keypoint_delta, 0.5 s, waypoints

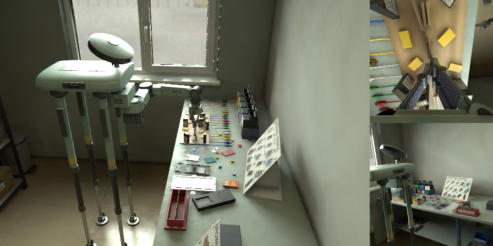R 73 970 1868, 0 100 0, -98 0 20, 2. Base. Camera 1809, 0 46 89, 100 0 0

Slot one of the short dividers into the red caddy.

R500467500496501501505501499 B499501500
